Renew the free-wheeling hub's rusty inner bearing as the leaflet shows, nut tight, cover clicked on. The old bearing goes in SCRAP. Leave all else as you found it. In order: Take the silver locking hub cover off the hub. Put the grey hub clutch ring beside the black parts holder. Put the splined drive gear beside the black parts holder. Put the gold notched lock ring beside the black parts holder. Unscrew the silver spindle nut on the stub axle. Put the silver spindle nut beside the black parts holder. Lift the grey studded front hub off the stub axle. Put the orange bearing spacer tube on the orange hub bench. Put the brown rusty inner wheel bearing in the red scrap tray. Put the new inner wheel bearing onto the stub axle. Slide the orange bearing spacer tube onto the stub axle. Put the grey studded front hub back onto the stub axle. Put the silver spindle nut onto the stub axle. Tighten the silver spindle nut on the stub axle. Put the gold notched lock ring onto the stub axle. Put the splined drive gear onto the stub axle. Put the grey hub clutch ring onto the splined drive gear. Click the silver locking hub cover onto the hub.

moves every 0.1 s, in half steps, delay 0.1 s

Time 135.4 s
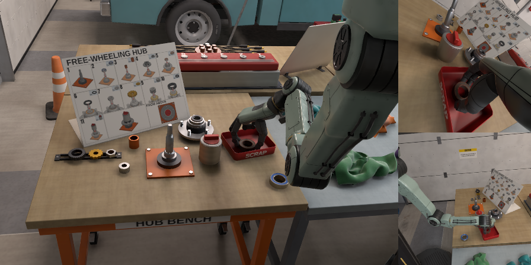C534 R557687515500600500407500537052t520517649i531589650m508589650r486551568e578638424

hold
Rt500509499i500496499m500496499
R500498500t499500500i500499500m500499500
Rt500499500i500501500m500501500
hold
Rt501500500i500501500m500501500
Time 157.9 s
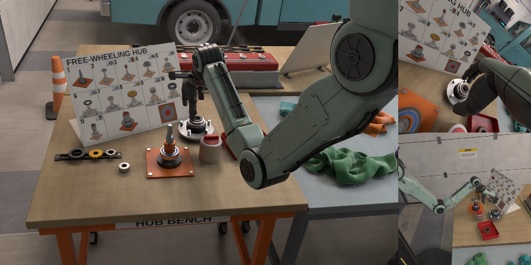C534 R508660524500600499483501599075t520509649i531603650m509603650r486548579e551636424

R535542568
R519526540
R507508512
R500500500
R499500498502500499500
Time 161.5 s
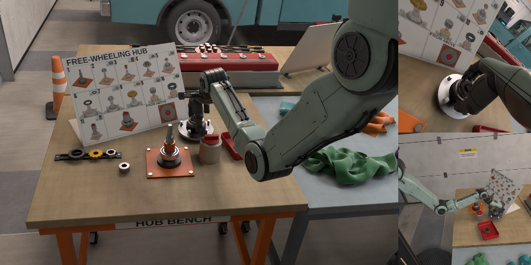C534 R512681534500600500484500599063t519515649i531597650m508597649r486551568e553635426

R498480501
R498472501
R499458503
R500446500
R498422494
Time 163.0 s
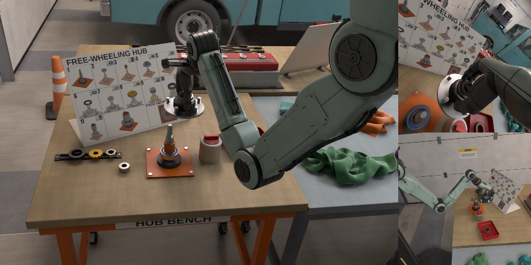C534 R499643507500600501483499599063t520515649i531597650m508597650r486552568e546637418

R464470422
R471476434
R479482450
R489486472
hold
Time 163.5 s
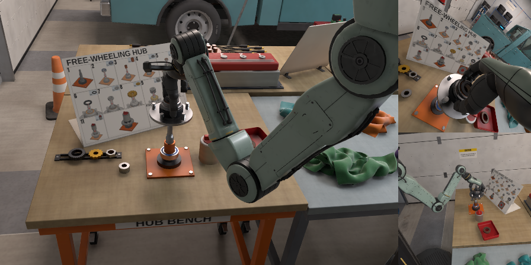C534 R490639489500600500483500599063t520515649i531597650m508597650r486552568e543639412

hold
hold
hold
hold
R500488496
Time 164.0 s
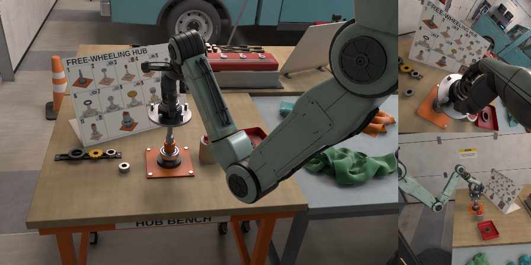C534 R490639489500600500483500599063t520515649i531597650m508597650r486552568e542639412

R502488495
hold
R504488499
hold
hold
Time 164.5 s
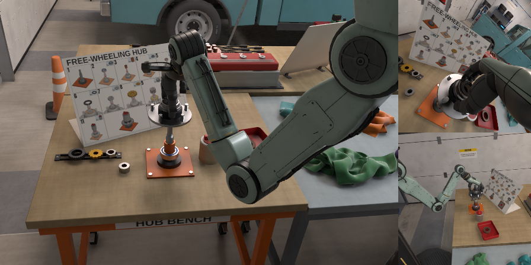C534 R490639489500600500483500599063t520515649i531597650m508597650r486552568e543639412

R501508497
R500532496
R502550495
R503556497t503548486
R502560499
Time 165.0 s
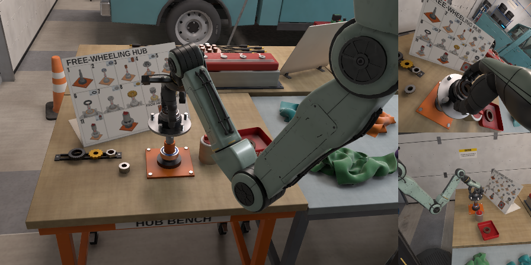C534 R490649488500600499483501599063t520515649i531597650m508597650r486552568e546641408

R502560499
R501552497
R501538497
R501514497
hold
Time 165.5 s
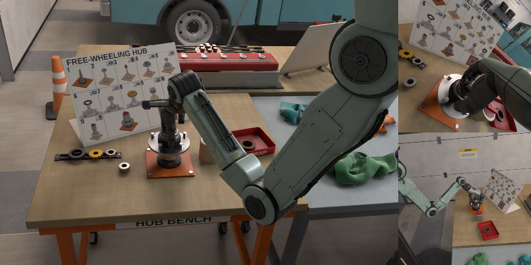C534 R490666488500600499483501599063t520515649i531597650m508597650r486552568e552644401

hold
hold
hold
R502488499
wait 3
R502504499
R502520499
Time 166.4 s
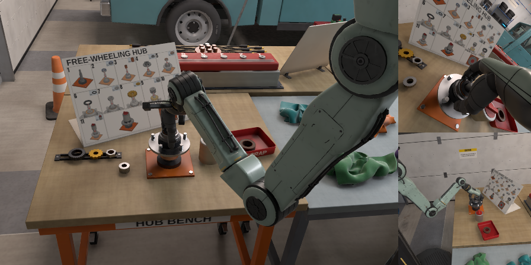C534 R491666489500600500483500599063t520515649i531597650m508597650r486552568e552644401

R501518497
R499504498
hold
hold
hold
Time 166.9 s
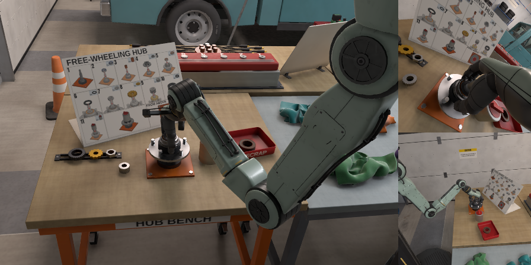C534 R490671489500600500483500599063t520515649i531597650m508597650r486552568e553645400

hold
R501498497t503537492i498482497m500482495
Rt501513499i499494500m500494499
R502496499500498500500t500499500i500501500m500500501
R502498499m500501500
R502498495i500501500
Rt500501500
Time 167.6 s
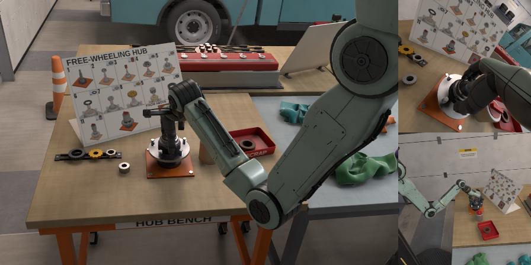C534 R491670489500600501482499598068t520512649i531599650m508599651r486552568e554645399

R500500496499502498500t500498500i500502500m500502500
Rt500494500i500506500m500506500r500498503
Ri499507500m500507500r500497507
Rt500498500i499505500r500497508
Rt500501500i499501500r500498507
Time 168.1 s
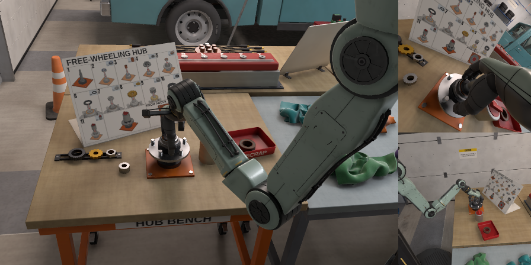C534 R491670488501600500483500599078t520508649i531605650m508605650r486549572e553645399

R501500502m501502499r500499505
Rm501501499
R501486502t500501499i499501499r500500502
R500454500t500501500
R500420500m500499500
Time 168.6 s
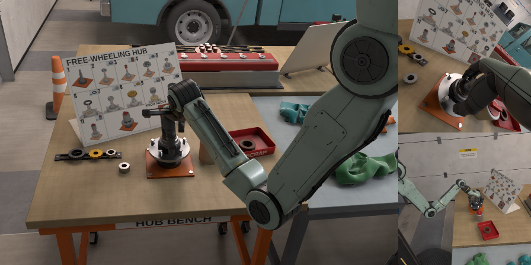C534 R491668488500600500483500599077t520510649i531605650m509607649r486548579e552645401

R500402500i500499500m500497500
R492410501t500503500i500496501
R469448503t500506500i501492501m500495501
R445490506t500509500i501490501m500492501
R424524508t499511500i500489500m500490501
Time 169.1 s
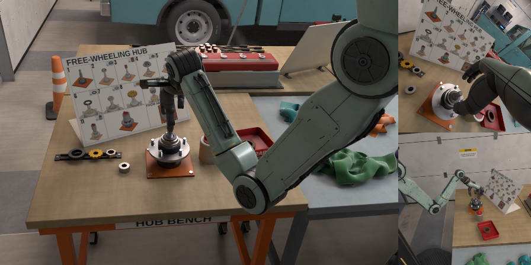C534 R488649488500600501483499599071t520512649i530602650m509603649r486548579e545641407

R416544511t499509500i500489500m500489500
R418552510501502502500t500502500i500495500m500494500
R420554509t500502500i500496500m500494500
R422556508i500497499m500498499
R422558508t501513498i499491499m499493498r500501498
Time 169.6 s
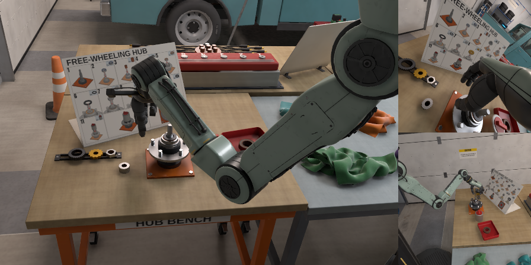C534 R464661491501600500484500599048t519522649i531589650m508590650r486548579e533635411

R422560508t500501500i500499500m500499500r500500501
R426560509t500499500r500500501
R437554509501502502500
R451540506t500498500
R475518503
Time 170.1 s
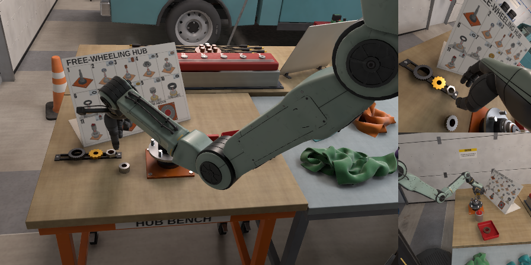C534 R445677493501600499485501599044t519525649i531587650m508588650r486548580e521628415

hold
R502500499
hold
hold
hold
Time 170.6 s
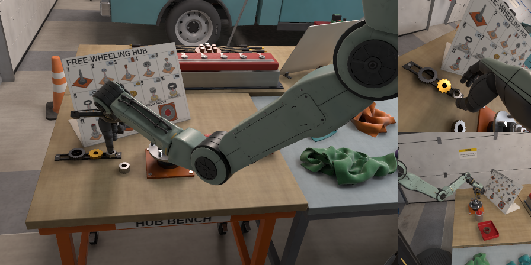C534 R443678493500600500485500599044t519525649i531587650m508588650r486548580e521628415

R499502503
R499504503
hold
hold
R500504500
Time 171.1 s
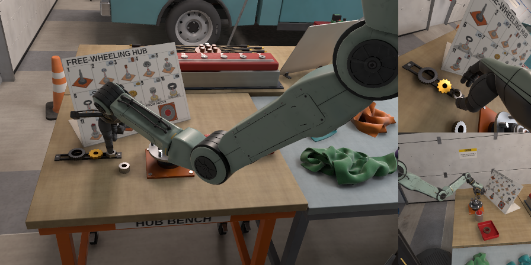C534 R442679494500600500485500599044t519525649i531587650m508588650r486548580e521627415

R499524498
R499544498t500502500i500497500m500498500
R499540498t500505500i500494500m500494500
R499524498501502502500
R500510500t500504500i500494500m500494500
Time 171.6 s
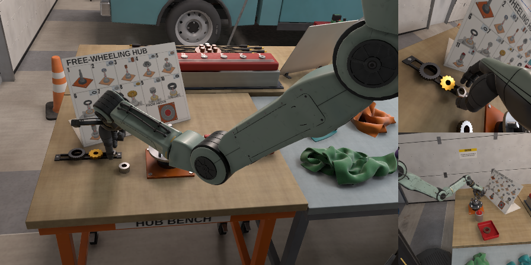C534 R442687493500600500485500599037t520528649i531583650m508584650r486548580e521628414

R500504500t500504500i500494500m500494500
Ri500494500m500494500
R500500500500498500500t500504500i500494500m500494500
Rt499500500i500498500m500499500
Rt500507498i499497498m500497498r500500499
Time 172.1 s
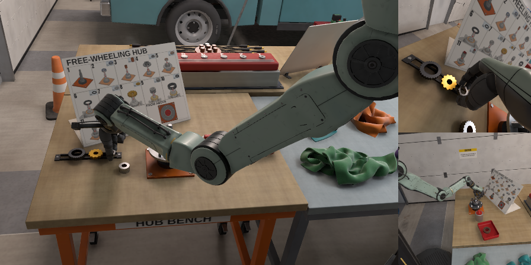C534 R442688494500600500485500599027t520531649i531576651m508577651r486548580e521628414

Rt501513497i499494498m499495497r500500496
R499502498t502517496i499492498m499493497
R499500498i499492498r500500496
R501496497t501515496i499490497m500492497r500500497
R502486499500498500500i498489497r500500497
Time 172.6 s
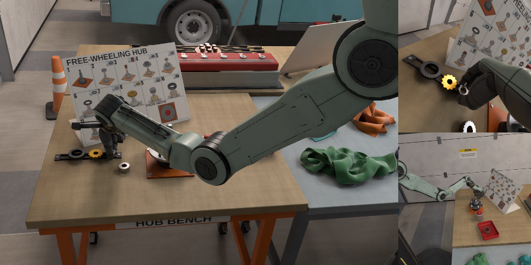C534 R442688493499600500485500599024t520534648i531576650m508576649r487548576e521628414

R504462500500494500500r500500497
R512438498500488500500t502515496m500492498r500501497
R526430496500478500500
R542432499499470498500t502516496m500493498r500501497
R549442499499466498500
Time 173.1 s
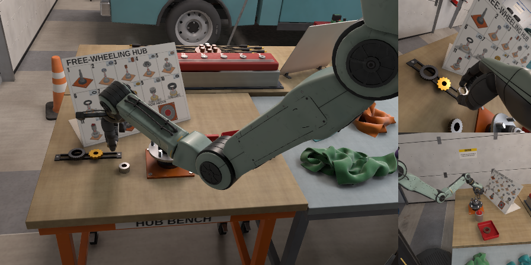C534 R446674493500600500472500596023t519533648i531575650m508575650r486549571e528632413

R548450497500466500500r500501497
R547456495500466500500
R545460496497466499500
R546464497497466499500r500502499
R548466497500466500500
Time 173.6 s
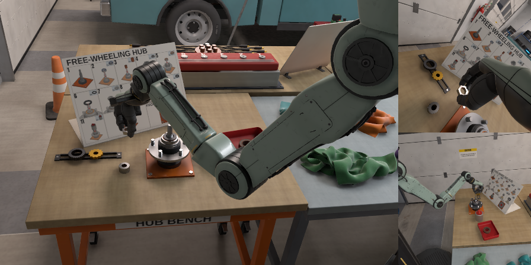C534 R460661492500600501443499582023t519533648i531575650m508575650r486550568e538636413

R550468496500466500500
R552468495497466499500
R554468496497466499500
R558470495497464499500
R564472495497464499500
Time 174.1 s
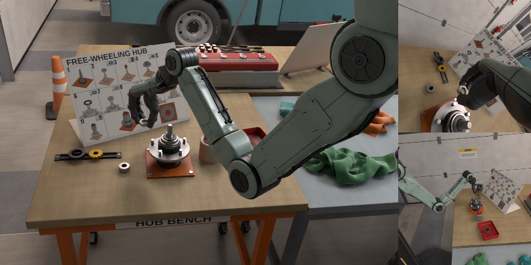C534 R474652490500600501419499559023t519533648i531575650m508575650r486552567e546638416

R571476494499468498500
R562494495500474500500
R550510496497480499500
R527510498497490499500
hold
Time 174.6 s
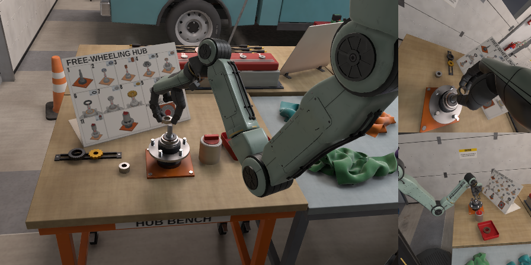C534 R490649489500600501407499537023t519533648i531575650m508575650r486552567e553639418

R500502500
hold
hold
hold
hold
hold
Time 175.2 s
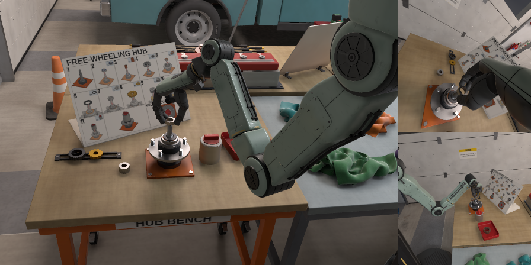C534 R490650489500600500407500537023t519533648i531575650m508575650r486552567e553639418

hold
R502510499
R503522501
R501542502
R500554500
R499540498
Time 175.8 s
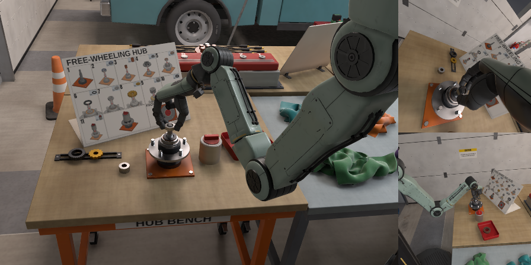C534 R490657489500600500407500537023t519533648i531575650m508575650r486552567e554640416

R499516498
R500504500
hold
hold
R501500502500528500500
R500502500500558500500
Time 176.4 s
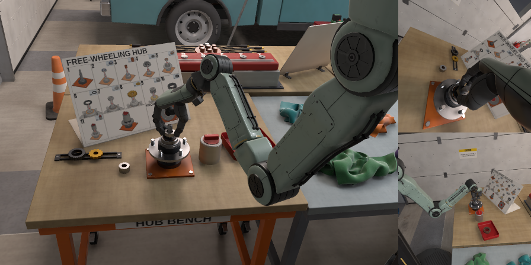C534 R490661489500600500408500540023t520533648i531575650m508575650r486552567e555642412

R500502500500564500500
R500502500500562500500
R500502500500560500500
R500502500501558497500
R500502500501558497500
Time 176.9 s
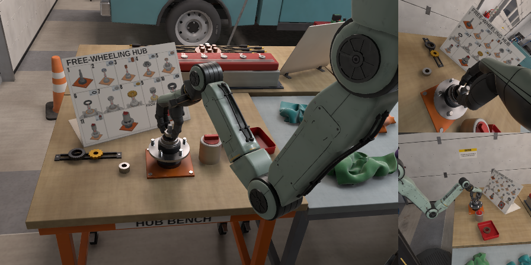C534 R490661489499600500446500584023t519533648i531575650m508575650r486552567e554644404

R500502500500560500500
R500502500500560500500
R500502500499562498500
R500502500499566498500
R500502500499568498500
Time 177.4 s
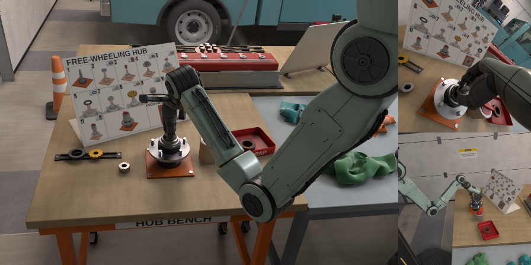C534 R490661489500600500503500600023t519533648i531575650m508575650r486552567e547642404

R500502500499572498500
R500502500499572498500t502512497i499493498m500496499
R501500502500548500500t500504499i500497499m500499499
R499500503500518500500t500499500i500501500m500501500
R500500500499504498500
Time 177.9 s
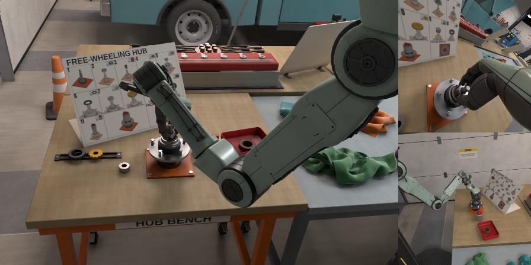C534 R491661489500600501556500583025t519532648i531575650m508575650r486552567e537637409

R500500500499496498500t501500500i500502500m500501500
R498500501498466501500m500501500
R498500501498432501500t500498500i500503500m500503500
R500500500501420502500t500493500i500508500m500509500r500498503
R499500498501424502500m500510500r500497507
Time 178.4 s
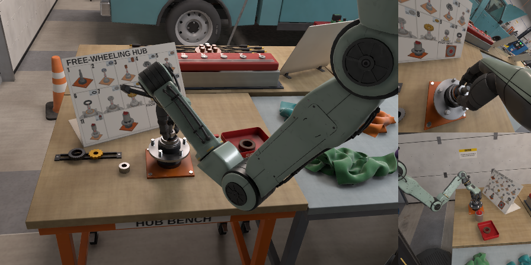C534 R490661489501600499533501594028t519531649i531578650m508578650r486552567e541640407

R500500500501430502500t500497500m500507500r500497508
R500500500501434502500t500501500m500501500r500498508
R502500499501436502500r500499506
R502500499501438502500
R503500501501438502500
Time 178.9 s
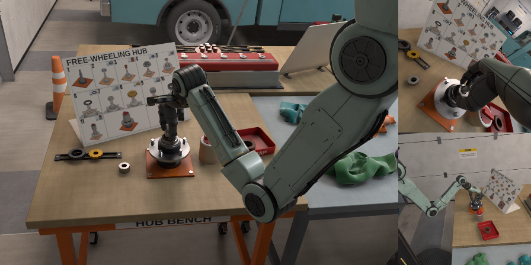C534 R490661489501600500461500592040t519526649i531585650m508586650r487548578e553644403

R501500502500438500500r500500501
R501500502498436501500
R500500500498434501500
R500500500498432501500
R500500500498428501500
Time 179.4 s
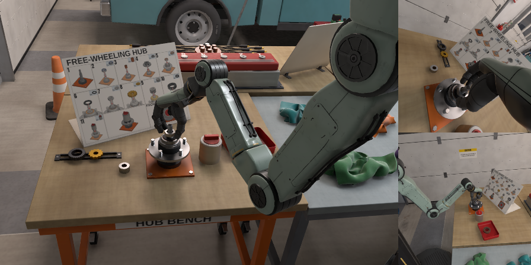C534 R490661489501600501414500551040t519527649i531585650m508586650r487548580e555642411

R501500502498422501500
R501500502498416501500
R501498502498414501500
R500498500498416501500t500501500i500497500m500499500
R500498500497446499500t500505500i500494500m500495500
